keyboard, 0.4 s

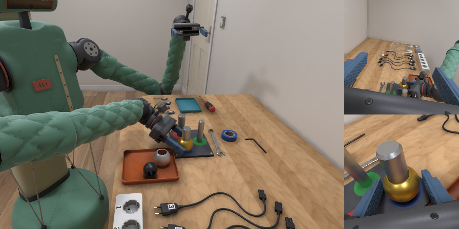R 68 448 635, 83 44 -35, -39 1 -92, 66. L 83 118 934, 15 7 -99, -99 7 -15, 110. Camera 481, 2 46 89, 100 -5 0

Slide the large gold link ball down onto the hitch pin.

R> a2 r3 z2
